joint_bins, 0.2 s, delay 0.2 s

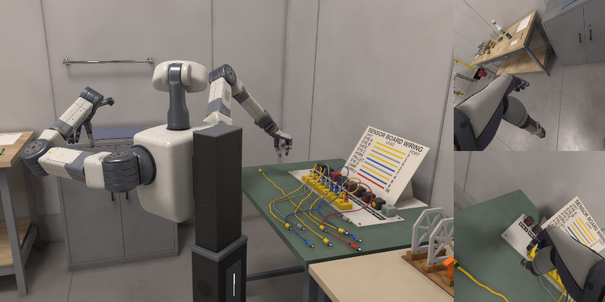R joints 144 40 102 96 -21 12 -116, 88 -791 133, -12 -2 -99, -48 -87 8, 12, tips 15 28 125, 15 66 125, 6 43 74, -10 40 66, -21 39 59. L joints 87 11 -61 89 49 -104 62, 601 -8 279, 0 0 -100, -100 0 0, 96, tips 15 12 123, 21 -106 124, 4 -106 125, -13 -107 122, -28 -104 102. Torso joints 681. Base. Camera -800 889 710, 57 -77 -29, -80 -60 0

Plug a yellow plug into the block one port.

124 127 135 140 140 100 143 30 128 128 128 128 128 128 128 128 128 128 128 128 128 128 128 128 128 128 128 128 128 128 255 128 128 128 128 128 128 128 128 128 128 128 128 128 128 128 128 128 128 128
